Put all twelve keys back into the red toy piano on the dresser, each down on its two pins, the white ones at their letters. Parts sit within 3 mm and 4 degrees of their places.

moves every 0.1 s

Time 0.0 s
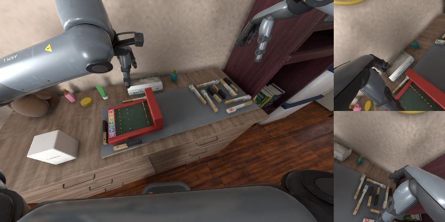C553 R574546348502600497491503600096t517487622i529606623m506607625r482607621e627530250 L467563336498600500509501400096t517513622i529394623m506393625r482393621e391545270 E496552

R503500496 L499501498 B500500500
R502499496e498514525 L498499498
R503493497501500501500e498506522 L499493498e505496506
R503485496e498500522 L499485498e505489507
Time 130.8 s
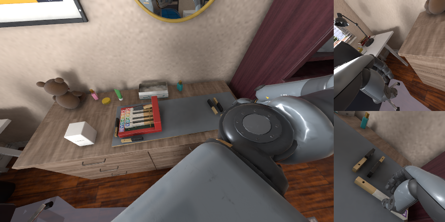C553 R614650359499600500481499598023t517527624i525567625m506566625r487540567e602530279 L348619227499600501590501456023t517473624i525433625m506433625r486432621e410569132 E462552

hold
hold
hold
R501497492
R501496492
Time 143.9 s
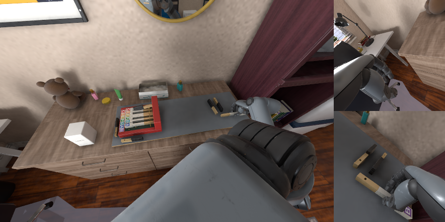C553 R615656358500600499484501599011t517533624i525561625m506560625r487540567e587606248 L348619227499600501590501456023t517473624i525433625m506433625r486432621e410569132 E462552

Rt500501500i500495500m500499500
Rt500502499i500499500m500498499
Rt501512496i500496498m500495497r500500499
Rt502521493i499493497m500491496r500500497
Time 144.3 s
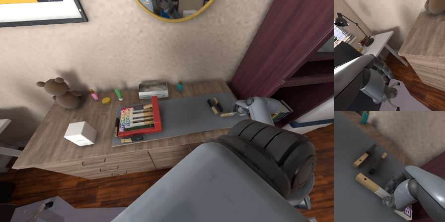C553 R615656358500600499484501599009t517533624i525559625m506559625r487540567e587606248 L348619227499600501590501456023t517473624i525433625m506433625r486432621e410569132 E462552

Rt503525490i499489495m500489494
Rt502523491r500500497
Ri499488496m500488495r500500497
Ri499488496r500500497
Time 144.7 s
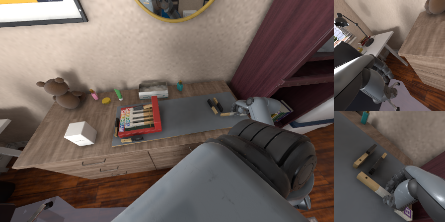C553 R615656358500600499484501599007t517536623i525559624m506558624r487540563e587606248 L348619227499600501590501456023t517473624i525433625m506433625r486432621e410569132 E462552

Rr500500497
hold
Rr500501497
R497500498
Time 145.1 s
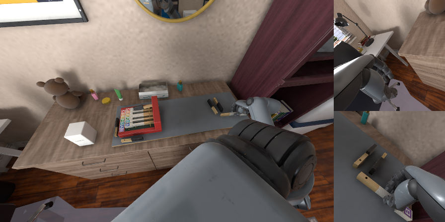C553 R615656358500600499484501599007t517535623i525559625m506558625r487541559e587606248 L348619227499600501590501456023t517473624i525433625m506433625r486432621e410569132 E462552

R497495498
R498489499r500501498
R497478499500499500500
R495469498500498500500
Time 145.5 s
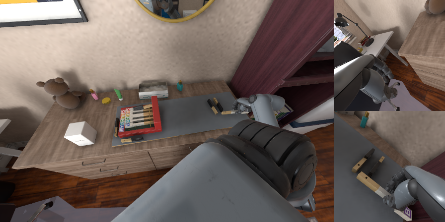C553 R614650358500600499483500599007t517535623i525559625m506558625r487542557e588604247 L348619227499600501590501456023t517473624i525433625m506433625r486432621e410569132 E462552

R489464497500493500500
R481461495500487500500
R469461493500481499500
R460464492500477500500
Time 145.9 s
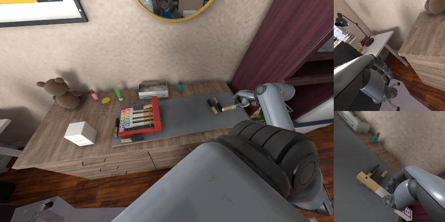C553 R605631356501600500462500593007t517535623i525559625m506558625r487542556e593599246 L348619227499600501590501456023t517473624i525433625m506433625r486432621e410569132 E462552

R455471491499474500500
R453479490499474500500
R453489491500474500500
R452497491500474500500
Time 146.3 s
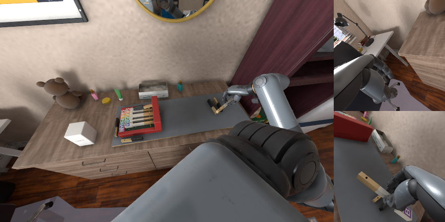C553 R585623352501600500430500571007t517535623i525559625m506558625r487542556e596596248 L348619227499600501590501456023t517473624i525433625m506433625r486432621e410569132 E462552

R452501491499474500500
R452502490499474500500
R453502490500474501500
R453501490500474501500
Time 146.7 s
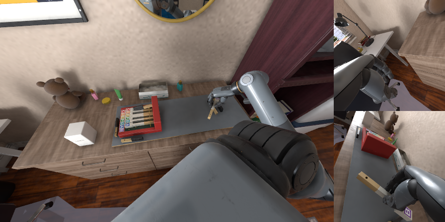C553 R565623348500600501408500539007t517535623i525559625m506558625r487542556e598595253 L348619227499600501590501456023t517473624i525433625m506433625r486432621e410569132 E462552

R452501491500475500500
R452501491500475500500
R453501491499475500500
R453501491499474500500
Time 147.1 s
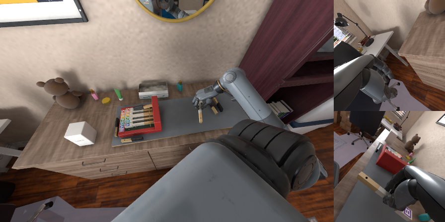C553 R545623344500600500400500501007t517535623i525559625m506558625r487542556e598594264 L348619227499600501590501456023t517473624i525433625m506433625r486432621e410569132 E462552

R454501491500474500500
R453501491500475500500
R453500491500475500500
R453500491500475500500
